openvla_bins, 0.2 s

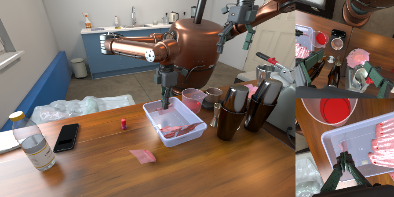R 85 33 726, 3 85 52, 36 48 -80, 2. L 397 -221 692, 3 85 52, 95 -19 25, 138. Camera 468, -3 -85 -52

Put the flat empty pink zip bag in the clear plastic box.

128 137 133 129 128 128 48 128 128 128 128 128 128 255
